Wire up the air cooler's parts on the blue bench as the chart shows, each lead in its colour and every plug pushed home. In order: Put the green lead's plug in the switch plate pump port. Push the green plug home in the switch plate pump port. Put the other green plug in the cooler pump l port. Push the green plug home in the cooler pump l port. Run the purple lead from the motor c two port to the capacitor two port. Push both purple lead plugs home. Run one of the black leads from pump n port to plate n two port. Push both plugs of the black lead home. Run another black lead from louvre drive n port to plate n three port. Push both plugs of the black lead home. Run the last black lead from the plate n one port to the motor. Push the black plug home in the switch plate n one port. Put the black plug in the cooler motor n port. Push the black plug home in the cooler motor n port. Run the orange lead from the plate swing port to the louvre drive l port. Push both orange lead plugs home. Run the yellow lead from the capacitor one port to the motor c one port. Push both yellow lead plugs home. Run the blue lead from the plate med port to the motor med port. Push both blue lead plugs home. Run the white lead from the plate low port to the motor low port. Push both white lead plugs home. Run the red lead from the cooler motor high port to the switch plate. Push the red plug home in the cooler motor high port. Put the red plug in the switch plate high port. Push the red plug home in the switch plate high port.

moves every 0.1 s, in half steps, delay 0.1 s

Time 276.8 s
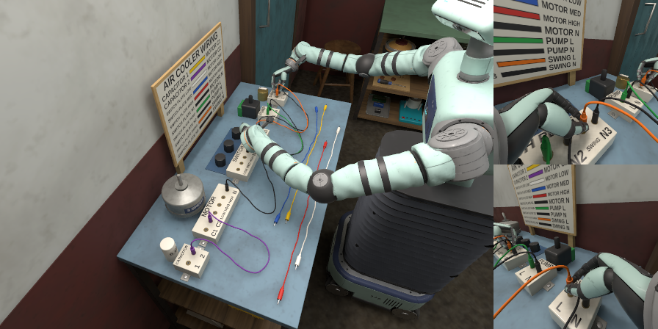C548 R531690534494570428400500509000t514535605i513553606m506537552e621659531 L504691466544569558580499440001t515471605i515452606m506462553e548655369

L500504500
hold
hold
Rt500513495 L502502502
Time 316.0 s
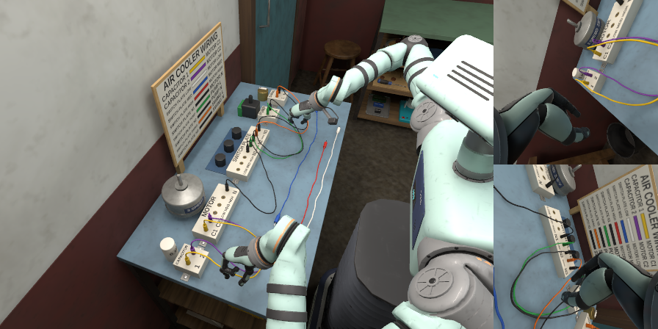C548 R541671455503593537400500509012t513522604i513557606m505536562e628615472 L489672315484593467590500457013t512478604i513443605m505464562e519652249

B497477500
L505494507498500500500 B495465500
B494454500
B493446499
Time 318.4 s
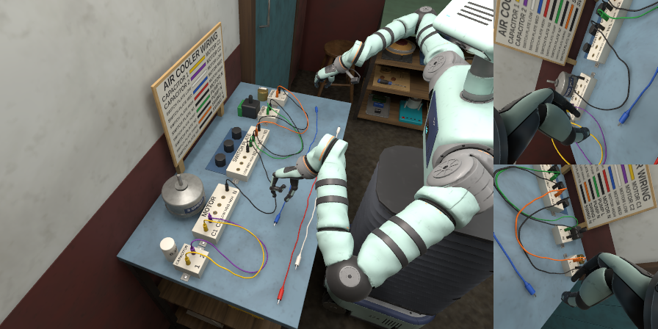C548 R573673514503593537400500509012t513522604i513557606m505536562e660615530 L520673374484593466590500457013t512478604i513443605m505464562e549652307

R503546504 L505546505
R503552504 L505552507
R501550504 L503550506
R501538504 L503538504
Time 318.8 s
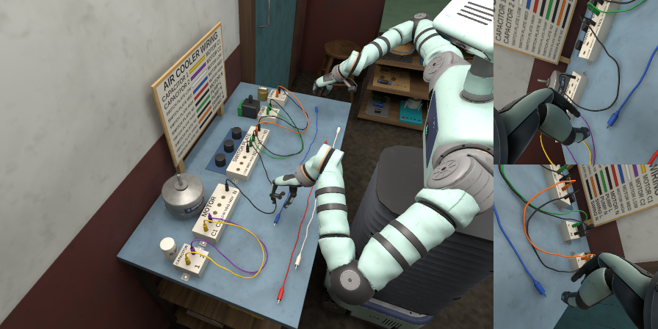C548 R573685515504593537400500509012t513522604i513557606m505536562e659623530 L521685376484593466590500457013t512478604i513443605m505464562e554661308

R502524502 L502524502
R502510500 L504510501
R502500500
hold
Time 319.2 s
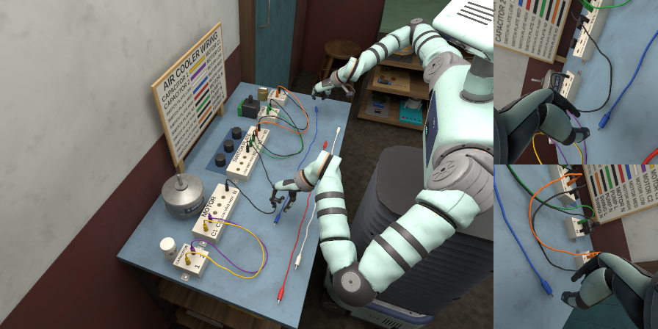C548 R573689516503593537400500509012t513522604i513557606m505536562e658625530 L521689376484593466590500457013t512478604i513443605m505464562e555663308

hold
hold
hold
L500496498
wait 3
R502502498506500499500 L502502502494498503500
R501508496514500499500 L502510502489498506500
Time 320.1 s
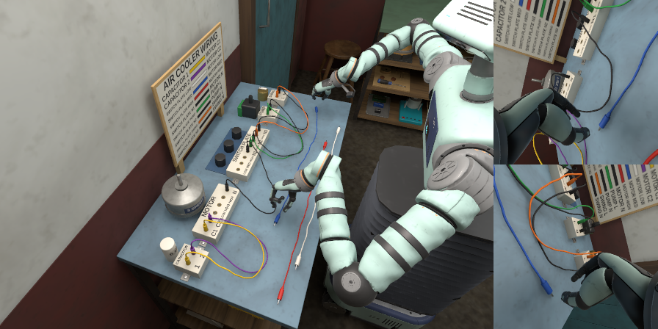C548 R573688516503593537400500509012t513522604i513557606m505536562e659625530 L521688376484593466590500457013t512478604i513443605m505464562e555662308

R501516496522500498500 L502518502482498510500
R501524496530502496500 L503524504474498511500
R499530494532502498500 L503530506470498514500
R501534494532500498500 L503534504470498514500
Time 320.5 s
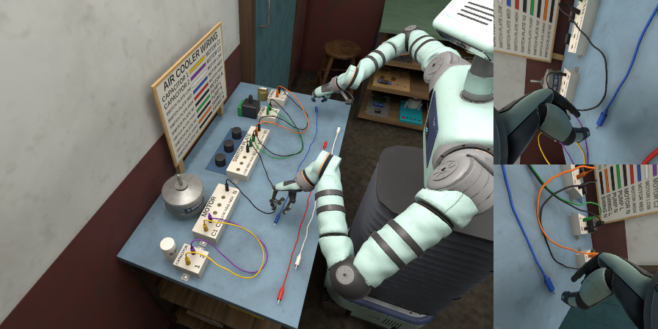C548 R573692516505586551400500509012t513522604i513557606m505536562e655634530 L521692377479586453591500458013t512478604i513443605m505464562e555667314

R501536496530500496500 L504536501474498513500
R501536496524500497500 L504536501480498510500
R501528496514500499500 L504530501489500506500
R501520496506500501500 L502520500496500503500
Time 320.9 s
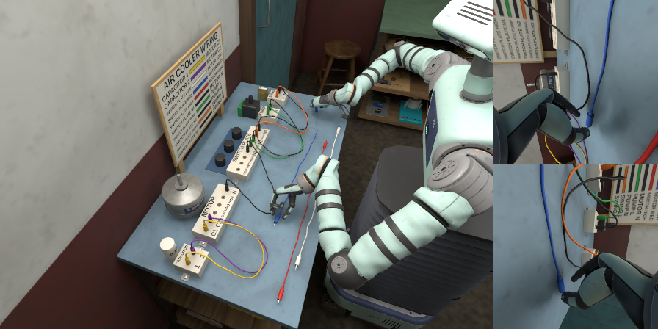C548 R573700516507573568400500510012t513522604i513557606m505536562e650647527 L521701377473572437592500460013t512478604i513443605m505464562e557673321

R502514498 L502512498
R502508500 L502508500
hold
Lt501500500
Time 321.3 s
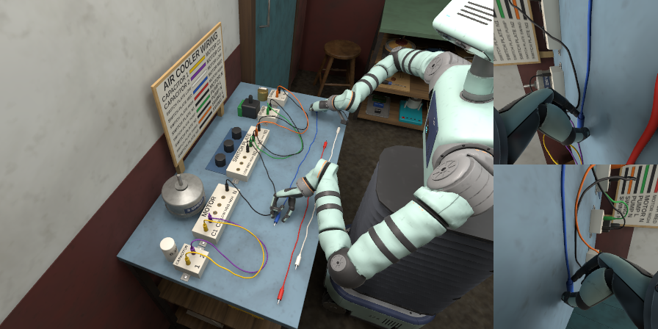C548 R573704516507571570400499510012t512522604i512557606m505536562e650650526 L521704377472571435592500460013t512478604i512443605m505464562e557673322

hold
Rt501500501 Li501501500
Rt501501501i501496500 Lt502498501i501504500
R502500500t501504501i501494500 L502502498t501496500i501506500
Rt501505500 Lt501495500
R502502500t501507500i501492500 Lt501494500i501507500
R502502500500500498500t501507499i501492499 Lt501495500i501508499
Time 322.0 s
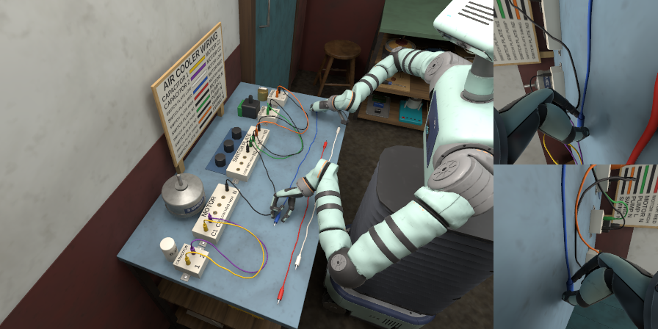C548 R573704516506571571400499510009t512524605i512556606m505536562e650650526 L521704377471571435592501460010t512476605i512444606m505464562e557673322

Rt501506499i501491499 L502504498500500498500t501495500i501509499
R502502500t501506500i502489499 Lt501495500i502510499
Lt501495500i502510499
Rt500501500i501492498 Lt501495500i502512499
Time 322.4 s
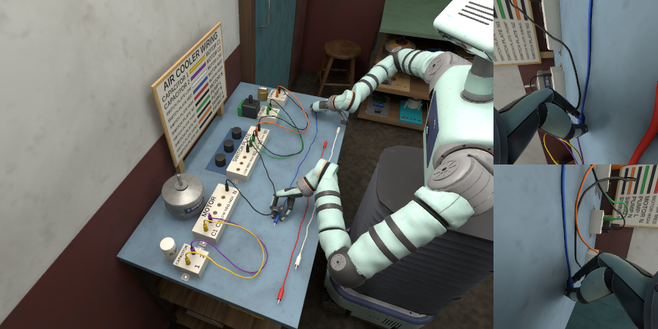C548 R573704516506570571400499510001t512530604i512553607m505536562e650650526 L521704377471571435592501460004t512471605i512446607m505464562e557673322

Rt501506497i502488496m500500499 Lt501495500i502513498
Rt502511495i503485494m500500497 Lt501497499i502511497
Rt503514494i503485494 Lt501490497i503517495m500500499
Rt503516494i503485494m500500497 Lt502485495i503521493m500500497
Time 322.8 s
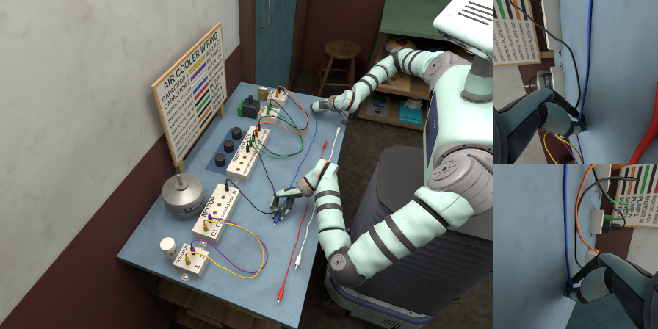C548 R573704516506570571400499510001t512529605i513549607m505536561e650650526 L521704377471571435592501460000t512469605i513449607m505464562e557673322

Rt502516495i503481493m500500497 Lt503483494i504521493
Rt501514496 Lm500500497
Lt503482494m500500497
R502504500m500500497
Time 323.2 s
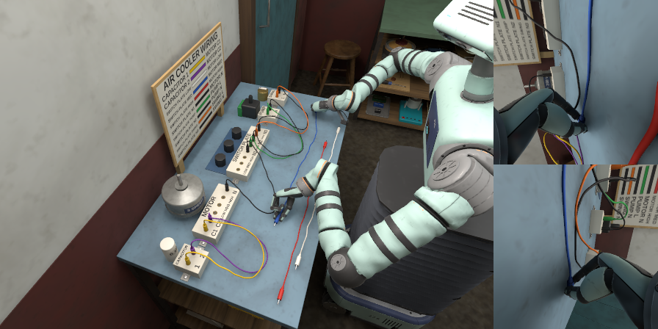C548 R573704515506570571400499510000t513532604i513550607m505536558e650650526 L521704377471571435592501460000t511470605i513452607m505464559e556673322

hold
Lm500500497
Rt502515495m500500498
hold
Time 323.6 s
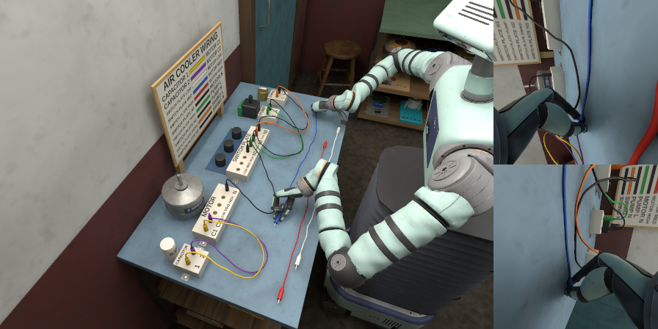C548 R573704515506570571400499510000t512531605i513550607m505537555e650650526 L521704377471571435592501460000t511470605i513452607m505464556e556673322

Lm500500498
Rm500501499
R504504499
R504500499 L504500497m500499499
R506490497e497490505 L506492497e498498498
R507480495498500498500 L510480498502500498500e500500498
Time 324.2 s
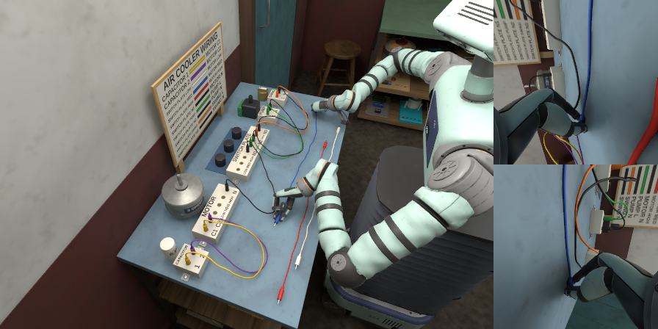C548 R573704515507570571400500510000t512531605i513550607m506538553e650650526 L521704377471571435592500460000t511471606i513452607m505463553e557673322

R514468489492500502500t502513495i503483494 L518468497507500495500t502484495i503516495
R525462483484500501500t502509497i502488496 L529464494513502491500t502485495i502514495
R533466481475502499500i502488497 L537466491520502486500t502483494i502516494
R535472481469502496500t501511497i501487496 L539472488522502479500t503482494i502517494
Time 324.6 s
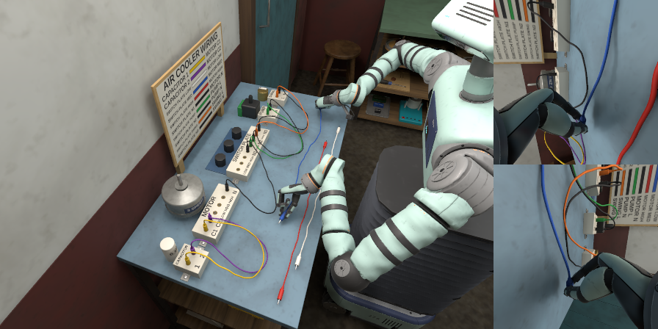C548 R577698513507577564400500510001t513530605i514549607m506538553e652645528 L526698377475577441591499459002t511472606i513453606m505463553e559675320

R531478480464502493500t502513496i502486496 L535480491521502473500t503480493i503515494
R527482482463504489500t502514495i502485495 L531484492519500470500e514506489
R523484483465504486500t502516494i503484494 L527486493518500468500e499490484
R519484482465502486500t502517494i503482494 L523484493519500470500e485472474
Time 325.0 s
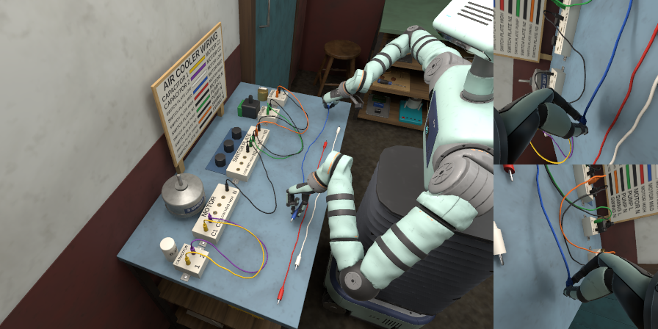C548 R584694508515591539401511510000t513530605i513549607m506538553e659629530 L534694375494590457589485456002t511473606i514455606m505463553e563676314

R505478473466502492500t502516494 L513478491520500476500e485464466
R488472460469502500500 L502474489523500481500e496468460
R469466445471502508500i499482493 L487466486529502490500
R452460432474502515500t504513496i497484494 L475460485532502498500t504483495i501510497
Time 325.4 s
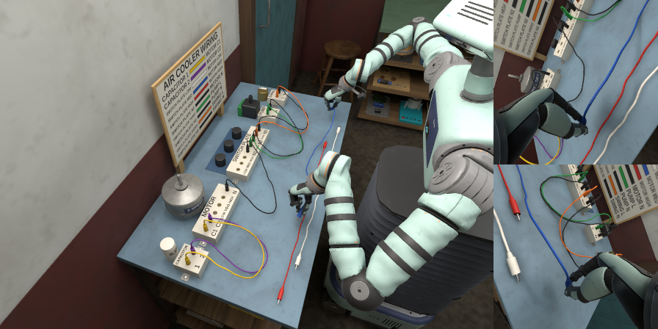C548 R582689498516597517401515508000t511531605i519548607m506538553e658625530 L535689374506596474586482452002t511473606i514455606m505463553e563670306

R445458425475502519500t506512496i497486494 L468458484533502502500t504484496i501508498
R442458424475502519500t507511497i497487495 L466458484533502504500t504483495i501510497
R442458424478502521500t507513496 L466458484534502506500t503482495i502512496
R442458424478500521500t504515495i501486495 L469460486534502506500t503481494i502514495
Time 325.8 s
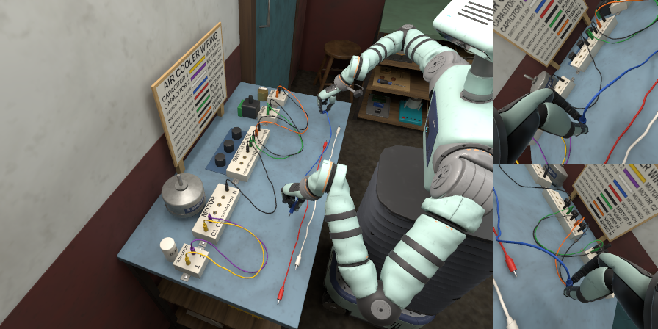C548 R569680481502600499400502508001t515530605i513549607m506538553e647633530 L527680372504600499585496448002t512472606i513453606m505463553e570672301

R441462426475500519500t502517494i503485495 L465466488531502504500t503480493i503516494e527526505
R435468427475498519500i503484495 L460470492531504502500e519528515
R429476430478496521500t500516494 L456476496531508500500i503518493e510526522
R425482431477494519500t499516494i502483494 L453482501531510500500
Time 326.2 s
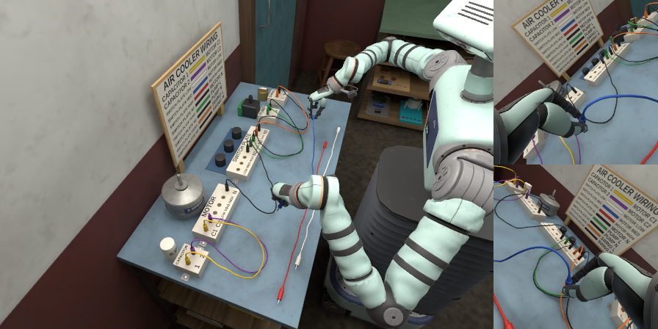C548 R554673464489597481401490508000t517531605i514549607m506538553e632644525 L519673370503597523583510445000t512470605i517452607m505463553e575677303

R424486433477494519500 L450486504529510501500
R422488434475494519500 L450486506528510499500
R422488436477494519500 L450486506528510499500t507483494i497518492
R424488435478492521500 L450486506528510499500t509484494e481510538
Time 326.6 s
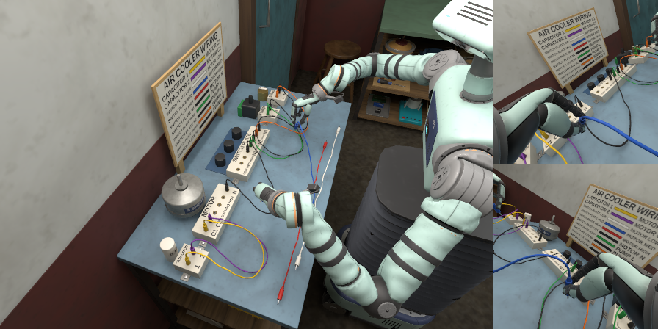C548 R538671450480591465402481506000t516531605i515549607m506538553e622652518 L508671372507591541579520442000t508468604i520453607m505463553e573679307

R424488435478492521500 L450488506528510499500t511483494e477506541
R423488438477494519500 L450488506526510499500e473500538
R421490440477494519500 L451488508526508499500e469494539
R420492444479496516500 L447488510524508495500e463488540
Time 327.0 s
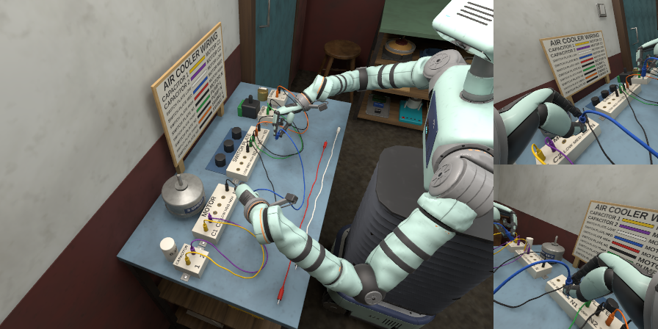C548 R518668433471579447405468504000t515531605i515549607m506538553e607662503 L495668374513578561574533442000t512470605i517452607m505463553e566680317

R418494465481498506500 L438494518515506491500
R416502488483498495500 L432500527508504486500
R418514508487500486500 L429510534498500480500
R427524522488502480500 L433520533491498475500
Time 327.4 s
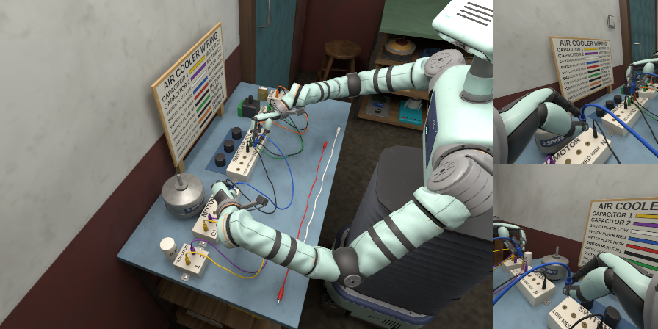C548 R502668427473573437405470506000t515531605i515549607m506538553e598659495 L482668378522572566575531441000t515470605i517452607m505463553e557674323

R445538523489502474500 L450536526487498474500
R465550519488502472500 L469548516484498472500
R482550514491502475500 L483550507487498476500
R491544508492502481500 L493544503488498480500
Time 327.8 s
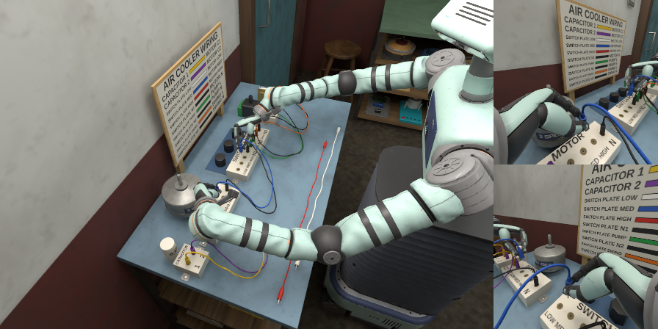C548 R491679431489571430401493508000t515531605i515549607m506538553e588652486 L472679383539570560579508439000t516470605i517452607m505463553e545661333

R497530505495502487500 L498528502491498487500
R503516504498500492500 L502514502495498493500
R505506503t499514495i501484495 L504506501t502484495i500517494
Rt499510497i500488497 L504498501t500488497i498513496
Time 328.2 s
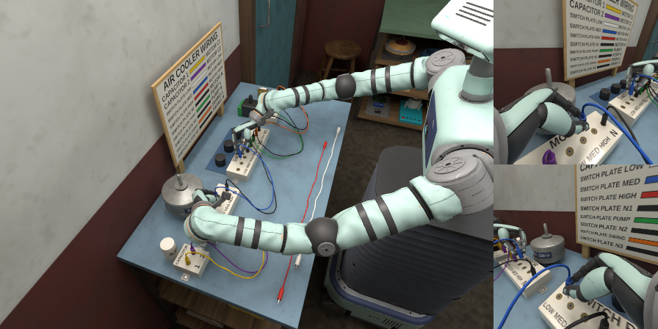C548 R490684431494570428400500508000t515531605i514549607m506538553e587653483 L471684383544569558580500440000t516470605i517452607m505463553e543659335

Rt499508497i500489497 Lt500490497i498512496m500500501
Ri502490497m500500501
Rt500511496 Li501511497m500500502
Rm500500502 Li501508497
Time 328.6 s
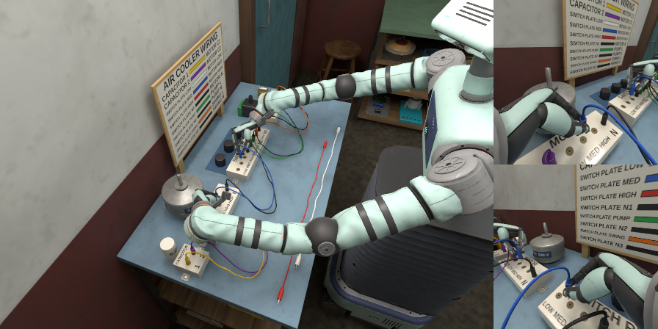C548 R490684431494570429400500509002t514528605i514547606m506538554e587653483 L471684383543569558580500440003t514473606i514454606m505463554e543659335

R504494501 Lt501486496
R507494503 L507494503
hold
hold
